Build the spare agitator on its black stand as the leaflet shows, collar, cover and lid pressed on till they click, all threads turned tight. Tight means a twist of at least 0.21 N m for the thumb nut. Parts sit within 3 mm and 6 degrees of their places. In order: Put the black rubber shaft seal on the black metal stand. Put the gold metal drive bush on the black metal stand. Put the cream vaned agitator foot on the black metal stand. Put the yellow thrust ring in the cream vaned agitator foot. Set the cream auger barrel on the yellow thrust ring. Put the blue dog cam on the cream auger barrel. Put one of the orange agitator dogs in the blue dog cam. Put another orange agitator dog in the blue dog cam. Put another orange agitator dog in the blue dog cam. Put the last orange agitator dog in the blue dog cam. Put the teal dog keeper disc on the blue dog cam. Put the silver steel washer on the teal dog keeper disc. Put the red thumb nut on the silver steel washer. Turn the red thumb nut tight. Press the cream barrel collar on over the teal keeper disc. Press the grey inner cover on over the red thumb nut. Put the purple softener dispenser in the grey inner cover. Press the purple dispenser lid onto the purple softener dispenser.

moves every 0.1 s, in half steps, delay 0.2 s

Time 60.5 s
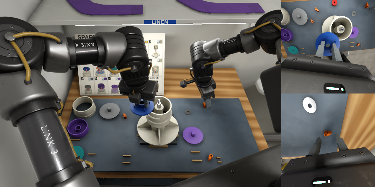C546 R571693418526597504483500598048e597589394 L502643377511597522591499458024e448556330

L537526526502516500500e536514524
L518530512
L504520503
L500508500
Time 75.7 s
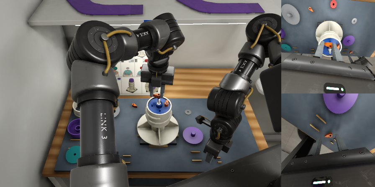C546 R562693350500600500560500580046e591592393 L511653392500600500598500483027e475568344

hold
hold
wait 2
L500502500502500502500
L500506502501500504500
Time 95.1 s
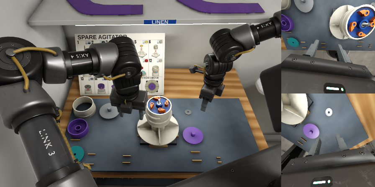C546 R562673395500600500551500586049e615573390 L483658368502600507598500478060e435569329

L396550472476504507508
L396552472476504509500e477524491
L397552472478502510507
L399554473480502510500
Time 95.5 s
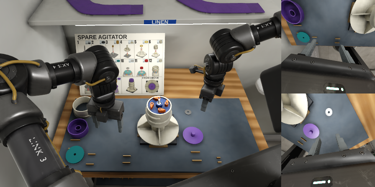C546 R562673395500600500551500586049e615573390 L462668362497600491597501476076e428575326

L401558473480502508505
L403562476482502506500
L413564478484502507500
L426562480489502506500
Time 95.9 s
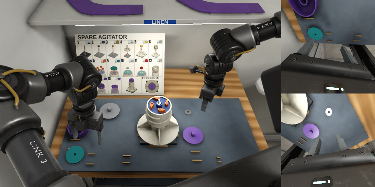C546 R562673395500600500551500586049e615573390 L445678358492597479597502475088e425580325

L446556487493502505500
L465546493
L482536496500500502503
L494520499
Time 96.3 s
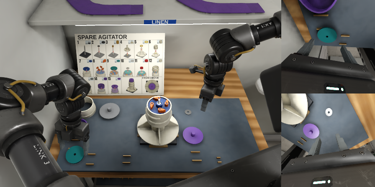C546 R562673395500600500551500586049e615573390 L431691354489595471596503473088e423590326

L498508500
hold
hold
hold
L500510500
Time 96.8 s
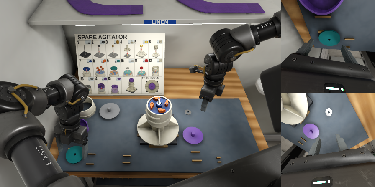C546 R562673395500600500551500586049e615573390 L430694354489595472596504474091e423592326

L502520500
L502524500
L502520500
L500512500
hold
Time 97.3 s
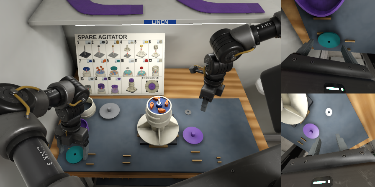C546 R562673395500600500551500586049e615573390 L430697354488595472596504474091e424595327

L500500500
L500500500500500498469
hold
L500500500500500500500
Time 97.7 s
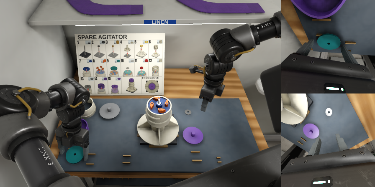C546 R562673395500600500551500586049e615573390 L430698354489595472596504474091e424595327

hold
hold
hold
L500480500e500478498
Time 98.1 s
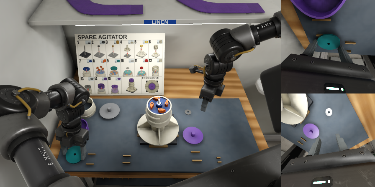C546 R562673395500600500551500586049e615573390 L430698354489595472596503474068e424596327

L504456501
L523428507500494500500
L548414514498486500500
L576408526496476499500e546438524
L595412532494466499500e562438534
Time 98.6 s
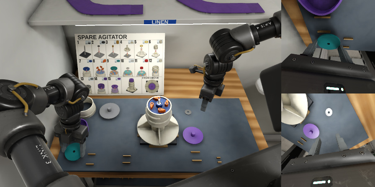C546 R562673395500600500551500586049e615573391 L432689355490595472597503476068e425587327

L609418537494458499500e572440536
L615422538492452498500e575446532
L617430537492450498500e572458529
L618432539493448496500e566464524
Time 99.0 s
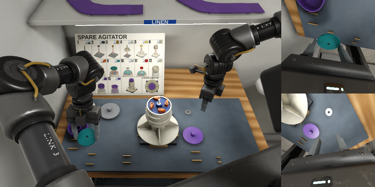C546 R562673395500600500551500586049e615573390 L452672362498594467600503500068e438575333

L620434540495446495500e559472521
L622436542495446495500e556474516
L622440542495448495500e554480515
L624444544495452495500e553492519
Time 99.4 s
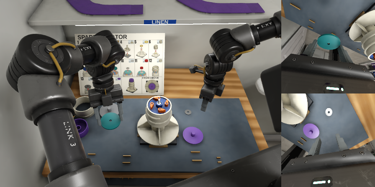C546 R562673395500600500551500586049e615573390 L472660369510593464595502531068e448570337

L620450544497458495500e553500519
L616460543499466496500e557498518
L599478535498476498500e558502516
L582492529498484498500
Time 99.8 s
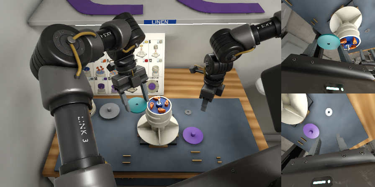C546 R562673395500600500551500586049e615573390 L500647378525591468578501563068e463567341

L551512519
L526524512
L507522504
hold
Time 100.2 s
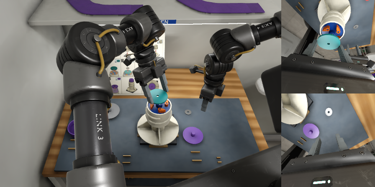C546 R562673395500600500551500586049e615573390 L514646383529591469572501570068e471569344

hold
hold
hold
hold
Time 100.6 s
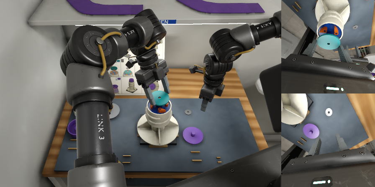C546 R562673395500600500551500586049e615573390 L515649384530590469572500570068e471571344

hold
L498504500502500500500
L498506500
L498510500502500500500
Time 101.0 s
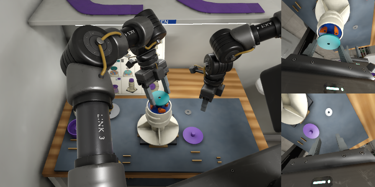C546 R562673395500600500551500586049e615573390 L515649384530591469572500570068e471571344

L500510500
L500514500
L500516500
L500522500
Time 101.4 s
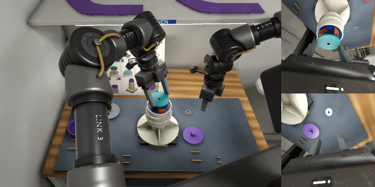C546 R562673395500600500551500586049e615573390 L514651384529591470572500570068e470572345

L500524500
L500516498
hold
L500500500
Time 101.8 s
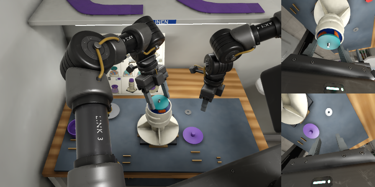C546 R562673395500600500551500586049e615573390 L514655384529591470572500570068e469575346

hold
hold
L500500500500500500514
hold
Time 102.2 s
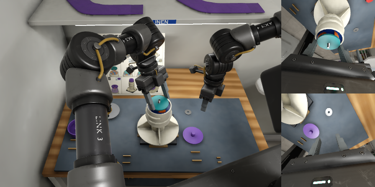C546 R562673395500600500551500586049e615573390 L514655384529591471572500570068e469575346

hold
hold
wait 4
R492500509 L495482503
R482506517 L487462505
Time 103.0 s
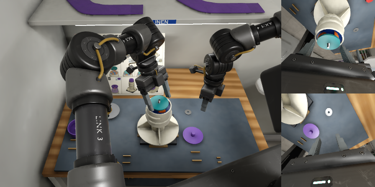C546 R562673395500600500551500586049e615573390 L514655384529591471572500570082e469575346

R471528529 L460454506504502503500
R464552535e457534511 L428462503507506506505
R461570539 L393488504512512511500
R461574539 L374514506516516513509
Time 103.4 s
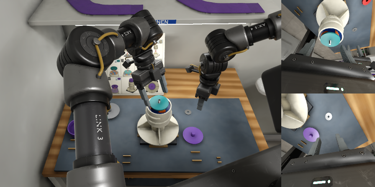C546 R558676399500600500551500586049e612575391 L510649385528592472572499569082e469571344

R467570532 L367534513519520518500
R477558524 L371540522525524519505
R487546516 L373546531528526520500
R492532509 L378548538531526519505e441524488
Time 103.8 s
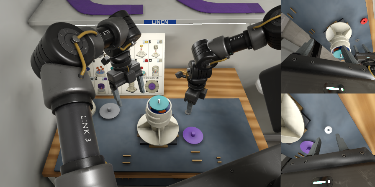C546 R551690406501600499551500586049e601585394 L485652387516597480580499560096e460566340

R495518503 L378552544531526519500e437544491
L379554552531526517505e433554488
L386558558532526515500e439558489
L391558561530524514500e447562489
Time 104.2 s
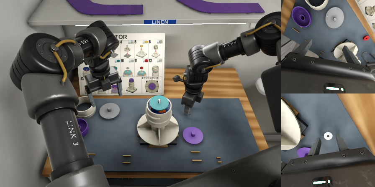C546 R550696408500600500551500586049e598591394 L460661394502600499590499544106e448570337

L403558561528520512500e458568495
L414558562525516509504e471572500
L432556553517512506500
L450554543512508502500
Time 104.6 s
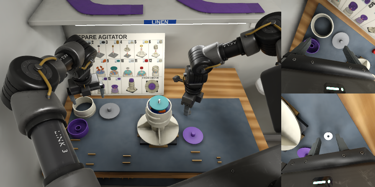C546 R550696408500600500551500586049e598591394 L437674408494598520596500528110e437586335

L471544529
L487536516
L496520507502500500500
hold
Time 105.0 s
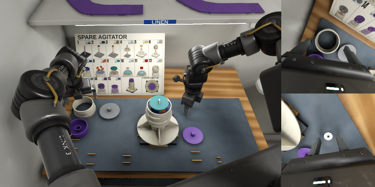C546 R550696408500600500551500586049e598591394 L430683414494597524597500525110e438594337

hold
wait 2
R500508500
R500518500
R502522498
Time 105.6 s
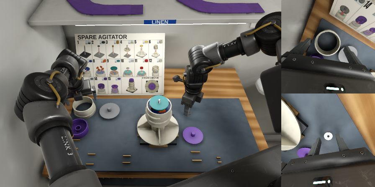C546 R550696408500600500551500586049e598591394 L430685414494597525597500525110e438596338

R502520500
hold
R500504500
R500500500500500500469
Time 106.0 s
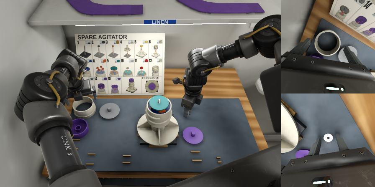C546 R550700408500600500551500586049e598594394 L430685414494597525597500525110e438596338

hold
hold
hold
hold
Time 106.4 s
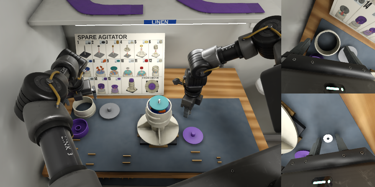C546 R550700408500600500551500586032e597594394 L430685414494597525597500525110e438596338

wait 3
R500480498
R501458496
R508428483
R514412464
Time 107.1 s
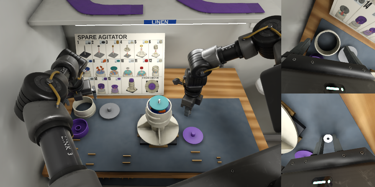C546 R550698408500600500551500586029e598591394 L430685414494597525597500525110e438596338

R515402446
R510402433
R496404430
R479404432
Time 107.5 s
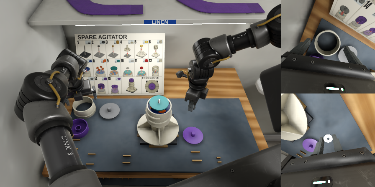C546 R552683402500600500551500586029e604582393 L430685414494597525597500525110e438596338

R457406440
R441410449
R422418461
R410426473
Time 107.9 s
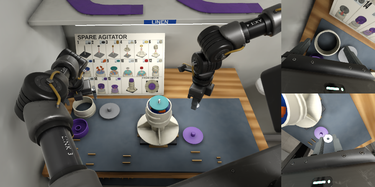C546 R547662388500600500551500586029e602566387 L430685414494597525597500525110e438596338

R397440486e414462463
R395454496
R403476504
R419494507
